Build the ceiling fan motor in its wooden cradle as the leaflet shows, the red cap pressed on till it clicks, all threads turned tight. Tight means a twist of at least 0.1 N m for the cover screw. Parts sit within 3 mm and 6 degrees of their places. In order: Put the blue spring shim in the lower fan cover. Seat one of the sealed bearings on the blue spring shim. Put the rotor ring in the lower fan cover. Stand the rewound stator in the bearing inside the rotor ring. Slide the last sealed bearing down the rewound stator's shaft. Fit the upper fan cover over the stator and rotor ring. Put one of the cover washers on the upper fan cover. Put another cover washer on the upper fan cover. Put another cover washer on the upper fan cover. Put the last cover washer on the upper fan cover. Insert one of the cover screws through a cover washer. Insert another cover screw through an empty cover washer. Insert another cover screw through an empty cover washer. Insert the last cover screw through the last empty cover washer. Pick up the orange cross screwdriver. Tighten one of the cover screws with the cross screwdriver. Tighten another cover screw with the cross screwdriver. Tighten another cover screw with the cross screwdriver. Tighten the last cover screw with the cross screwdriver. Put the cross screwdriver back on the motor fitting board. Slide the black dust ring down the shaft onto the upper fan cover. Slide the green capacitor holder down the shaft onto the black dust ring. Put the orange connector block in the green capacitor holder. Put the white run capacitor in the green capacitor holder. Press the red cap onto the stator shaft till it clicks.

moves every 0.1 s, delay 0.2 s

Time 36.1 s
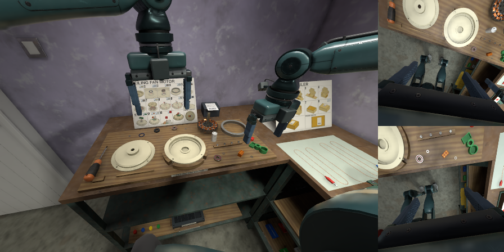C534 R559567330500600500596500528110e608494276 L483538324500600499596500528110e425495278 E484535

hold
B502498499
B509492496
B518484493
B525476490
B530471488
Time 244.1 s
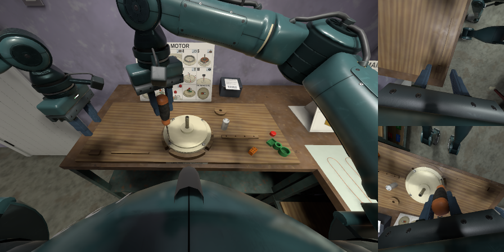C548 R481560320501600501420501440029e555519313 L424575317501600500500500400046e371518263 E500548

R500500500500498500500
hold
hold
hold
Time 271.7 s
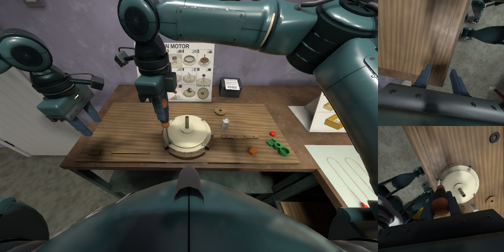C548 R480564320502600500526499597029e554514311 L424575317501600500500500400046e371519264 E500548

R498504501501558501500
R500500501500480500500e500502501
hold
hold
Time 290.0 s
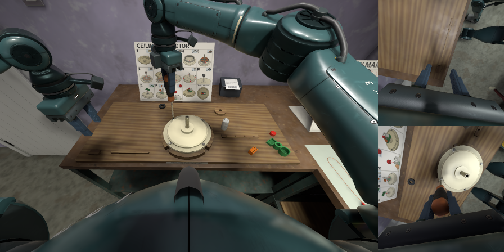C548 R482563353500600499548499412029e543517311 L424575317501600500500500400046e371518264 E500548

R500498500500535499500e500495498
R500493500501509500500
R500492500501478500500
R500495500500454500500
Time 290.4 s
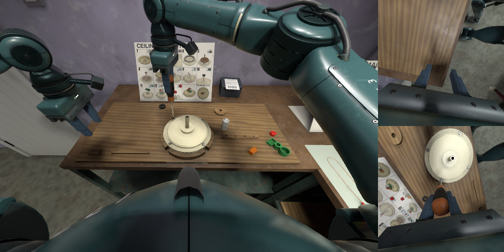C548 R482563353500600500477500403029e543516311 L424575317501600500500500400046e371518263 E500548

R500499501500444500500
R500500501500441500500e500503500
R500500500500441501500
R499499500500441501500
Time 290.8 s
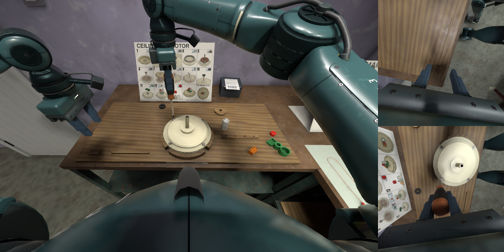C548 R482561354500600500531500405029e543516311 L424575317501600500500500400046e371518263 E500548

R500500500501441501500e501502501
R500501500501441500500
R500500500501441500500
R499500500500441500500
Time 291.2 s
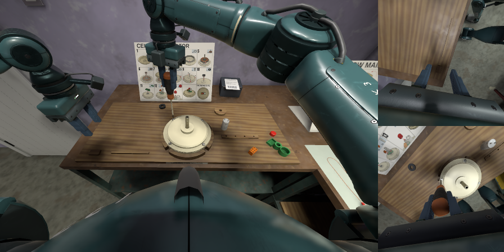C548 R481561354500600500593500464029e543518311 L424575317501600500500500400046e371518263 E500548

R500500500500441500500e498501500
R500500499500441500500
R500499499501441501500
R499500500501440501500e501500500
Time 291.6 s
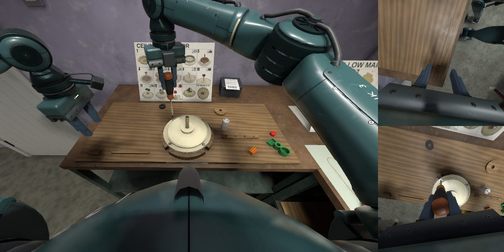C548 R481562354500600500587500549029e542519311 L424575317501600500500500400046e371518263 E500548

R500500500500440500500
R500500500500441500500
R500500499500441500500
R500500499501441501500e502501501
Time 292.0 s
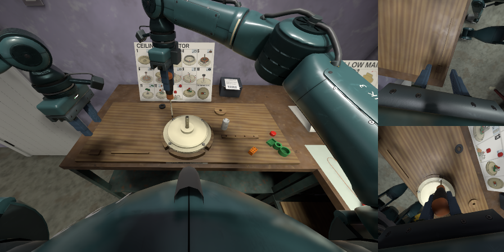C548 R481561353500600500518500598029e542519311 L424575317501600500500500400046e371518263 E500548

R500500500501441501500
R501499500501441501500
R500500500500441500500e500499499
R501500500500441500500
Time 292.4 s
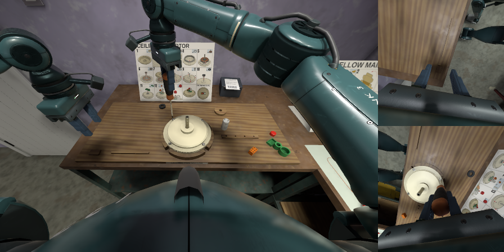C548 R481561353500600500436500577029e542521312 L424575317501600500500500400046e371518263 E500548

R500499500501441500500
R500500500501441501500
R501500501500441501500
R501500500500445500500e500499500
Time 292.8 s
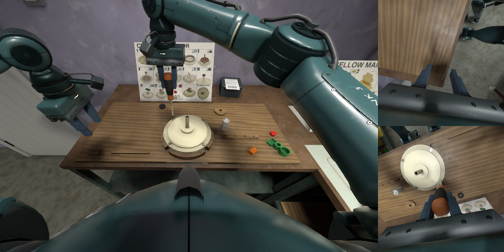C548 R481561353500600500400500499029e543521312 L424575317501600500500500400046e371518263 E500548

R500500500500465500500
hold
hold
R500500500500500500500
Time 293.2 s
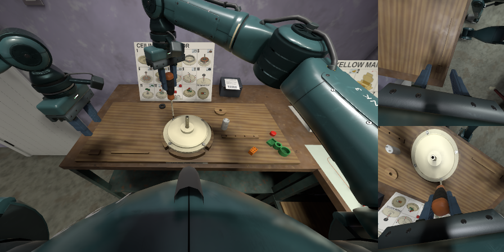C548 R482561353500600500426500433029e543521312 L424575317501600500500500400046e371518263 E500548

hold
R500501500
R499502500
R499507500
R500511500500504500500
R500508500500524500500
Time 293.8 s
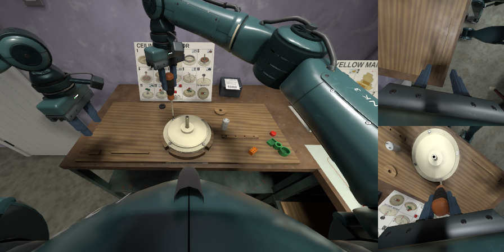C548 R481562353500600500427500431029e542522312 L424575317501600500500500400046e371518263 E500548

R500506500500546500500
R500506501499557500500e501501501
R500506501499559500500e502499500
R499506500499560500500e501500500
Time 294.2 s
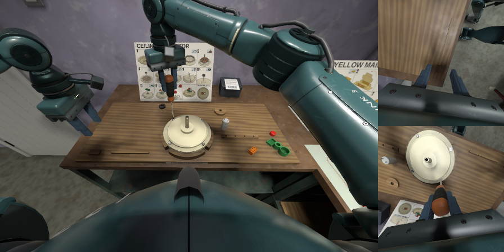C548 R481563353500600501408500460029e543523313 L424575317501600500500500400046e371518264 E500548

R499506500499560500500e502501500
R499506500499560500500e500502501
R499506500499560500500e500502501
R498506500499560501500e501502501
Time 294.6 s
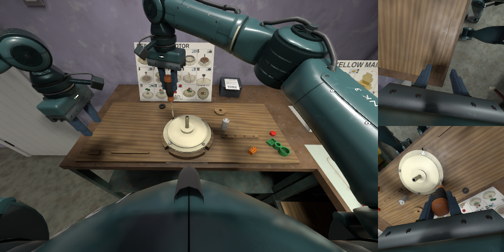C548 R482563353500600501411500545029e543522312 L424575317501600500500500400046e371518264 E500548

R498506500499559501500e501501501
R498506501499560501500e501502501
R498506501500559501500e503501501
R498506501500559501500e503501501
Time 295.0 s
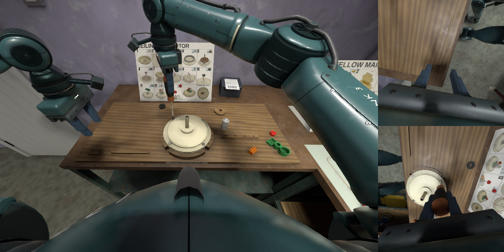C548 R482563353501600500478500598029e543521312 L424575317501600500500500400046e371518264 E500548

R498506501500560501500e502501501
R498507502500560501500e503500500
R498507502500560501500
R498507502501560501500
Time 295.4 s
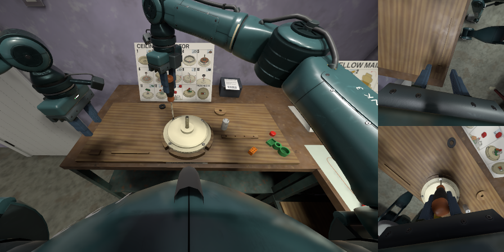C548 R482564353501600500560500580029e543521312 L424575317501600500500500400046e371519264 E500548

R498507502501561501500
R498507502501560501500e505499500
R499507503501560501500e503498501
R499507503501560500500e503499500
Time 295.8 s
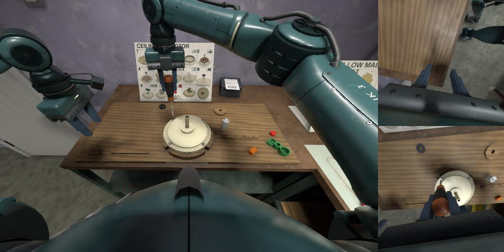C548 R482564353501600500600499503029e543520312 L424575317501600500500500400046e371518264 E500548

R499507503501559500500e502500500
R499507502501560500500e502499500
R499507502501560500500e503499500
R500507502500560500500e503498500
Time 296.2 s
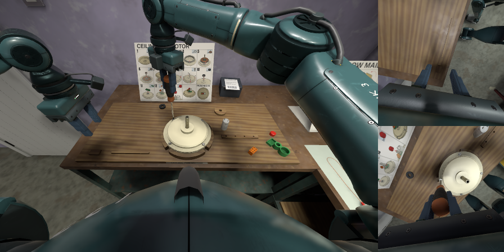C548 R481564353500600500567499426029e543518312 L424575317501600500500500400046e371519264 E500548

R500505502500556500500
R500500502500536500500
R499494501501510500500
R500493501501478500500
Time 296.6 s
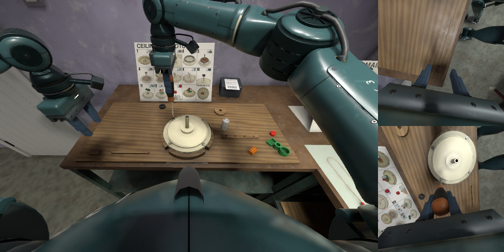C548 R481564353500600500487500401029e543517311 L424575317501600500500500400046e371518264 E500548

R500495500501453500500
R500499500500443500500
R500500500500442500500e500501500
R500500500501441500500
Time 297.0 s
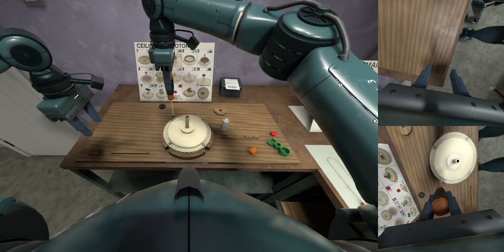C548 R481562354500600501511501401029e543517311 L424575317501600500500500400046e371518263 E500548

R500499500501441501500
R500500500500441500500
R500501500500441500500e500501500
R500500499500441500500
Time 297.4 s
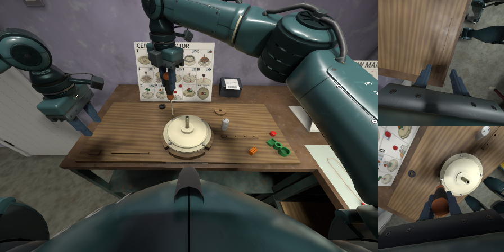C548 R481561353500600501583501445029e543518311 L424575317501600500500500400046e371518263 E500548

R500499500501441500500
R500500500501441500500
R500500500500441500500e500501499
R500500499500441500500
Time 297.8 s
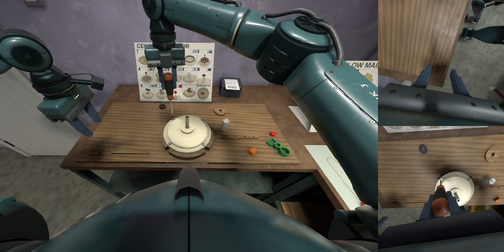C548 R481562353500600500596500528029e543519312 L424575317501600500500500400046e371519263 E500548

R500500500500441500500
R500500500500441501500
R500500500501441501500e501501501
R500500500501441500500
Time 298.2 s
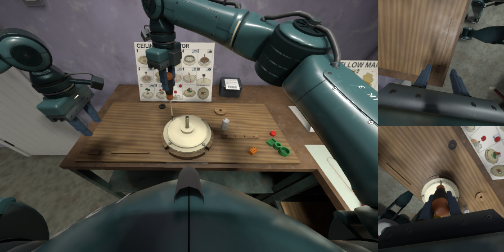C548 R481562353500600500539500592029e542520312 L424575317501600500500500400046e371518263 E500548

R501500500501441500500
R500500500500441500500e500500499
R500500500501441500500
R500499500501440501500
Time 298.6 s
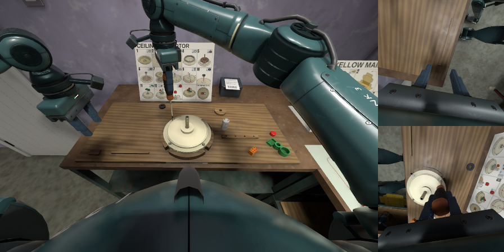C548 R481562353500600500454500589029e543521312 L424575317501600500500500400046e371518263 E500548

R500500500500441501500
R501500500500441500500e499498500
R500500500501441500500
R500499500501441501500
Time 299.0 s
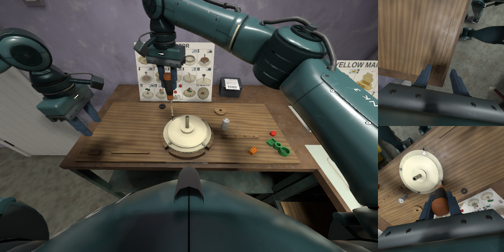C548 R481562353500600500402500521029e542522312 L424575317501600500500500400046e371518263 E500548

R500500500500445501500
R500500500500465500500
hold
R500500500500498500500
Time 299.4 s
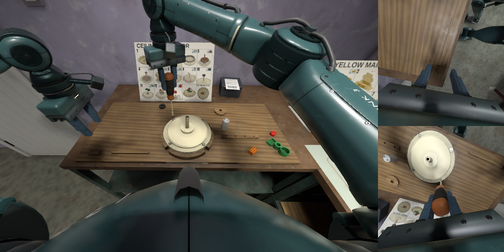C548 R481562353500600500420500440029e543522312 L424575317501600500500500400046e371518263 E500548

hold
hold
R500506500
R500511500500504500500
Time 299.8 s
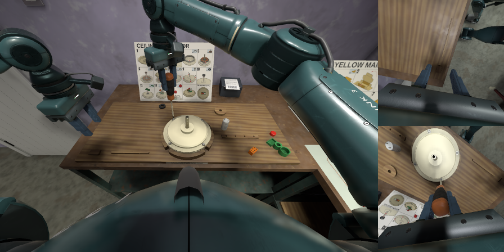C548 R481562353500600500428500431029e542523312 L424575317501600500500500400046e371518263 E500548

R500509500500524500500e502501501
R500505500500546499500e500498500
R500505500499557499500
R499505500499560500500
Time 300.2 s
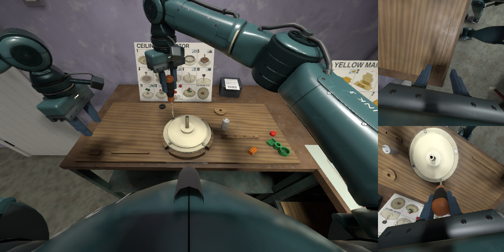C548 R481564353500600500418500442029e543523313 L424575317501600500500500400046e371518264 E500548

R499505500499560500500e501501500
R499505500499560500500e500499500
R499505500499559500500
R498505500499559500500
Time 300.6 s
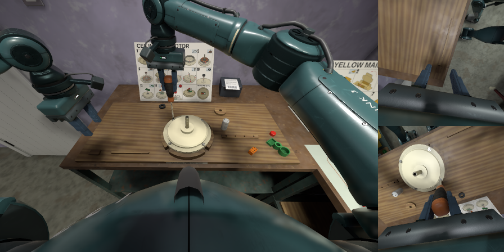C548 R481564353500600501403500525029e543523312 L424575317501600500500500400046e371518264 E500548

R498505500499560501500e501501501
R498505500500560501500e502500501
R498505501500559501500e503500500
R498505501500560501500e503500500
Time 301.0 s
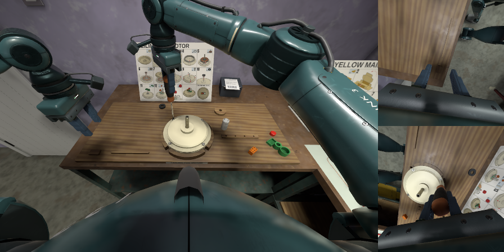C548 R482564353501600500457500590029e542522312 L424575317501600500500500400046e371518264 E500548

R498505502500560501500e503501500
R498505502500559501500e503501500
R498505502500560501500e502502501
R498505502501560501500e504501501
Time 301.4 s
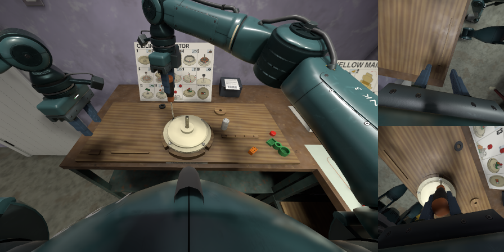C548 R482564353501600500542500591029e542521312 L424575317501600500500500400046e371518264 E500548

R498505502501560501500e504500501
R499505502501560501500e505500501
R499505502501560500500e504500500
R499505502501560500500e504499500
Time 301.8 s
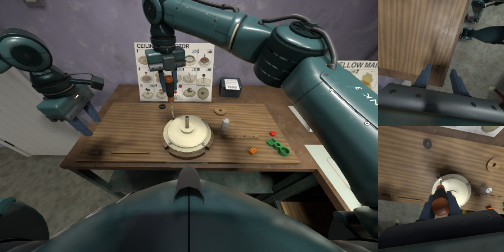C548 R482564353501600499597499526029e542521312 L424575317501600500500500400046e371519264 E500548

R499505502501561500500e504499500
R500500501500498500500
hold
hold
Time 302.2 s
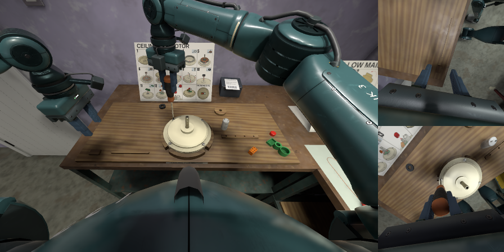C548 R481564353500600499582499443029e543520312 L424575317501600500500500400046e371518264 E500548

hold
hold
R500488500 L512493506500500496500
R502476500501498502500 L525486512500500492500
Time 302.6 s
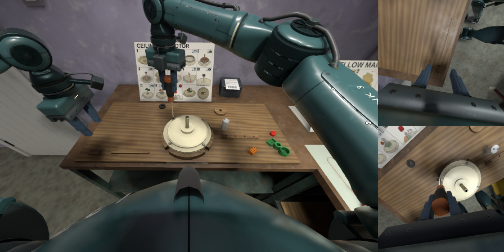C548 R482564353501600499593499463029e543520312 L424575317501600500500500400046e371518263 E500548

R511471497503495511500 L534480515500500489500
R521476494504491520500e564498504 L538477517500500487500
R530481493506487529500e585512501 L543474520500500485500
R534485490506485534500e591530493 L546473521500500484500
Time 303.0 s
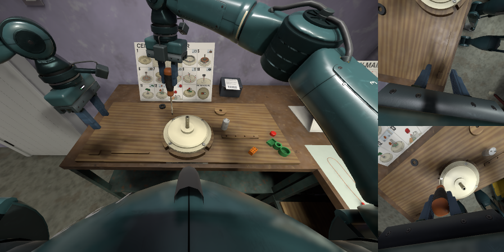C548 R483556353494600501594506467029e548517312 L433570321511599500500500400046e374515268 E500548

R535488489506485534500e581539486 L547472522501500484500
R531491489505487530500e565539480 L546471522501500484500
R523493492504490523500 L545471522500500484500
R515495495503493515500 L545471522500500484500e520494521
